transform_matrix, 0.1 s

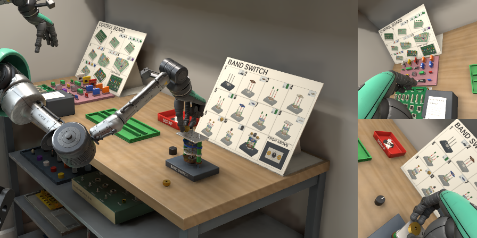R 283 -672 975, -1 1 -100, 98 -19 -2, 21, tips 15 29 124, 24 65 125, 6 66 124, -10 40 58, -22 40 53. L 506 -67 1128, 0 0 -100, -100 0 0, 96, tips 15 12 123, 21 -106 124, 4 -106 125, -13 -107 122, -28 -104 102. Base. Camera -1092 -1107 1525, 89 30 -34, 32 -95 1
right matrix: 0.187 0.982 -0.015 0.283 0.982 -0.186 0.009 -0.672 0.006 -0.016 -1.000 0.975; gripper: 0.021; thumb: 0.015 0.029 0.124; index: 0.024 0.065 0.125; middle: 0.006 0.066 0.124; ring: -0.010 0.040 0.058; little: -0.022 0.040 0.053
left matrix: 0.001 -1.000 0.000 0.506 -1.000 -0.001 0.000 -0.067 0.000 0.000 -1.000 1.128; gripper: 0.096; thumb: 0.015 0.012 0.123; index: 0.021 -0.106 0.124; middle: 0.004 -0.106 0.125; ring: -0.013 -0.107 0.122; little: -0.028 -0.104 0.102
base: 0.000 0.000 0.000

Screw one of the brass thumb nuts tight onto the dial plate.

right matrix: -0.330 0.944 -0.010 0.283 0.944 0.330 0.005 -0.674 0.008 -0.008 -1.000 0.975; gripper: 0.019; thumb: 0.015 0.028 0.125; index: 0.024 0.062 0.126; middle: 0.007 0.063 0.125; ring: -0.010 0.040 0.066; little: -0.021 0.039 0.060
left matrix: 0.000 -1.000 0.000 0.506 -1.000 0.000 0.000 -0.067 0.000 0.000 -1.000 1.127
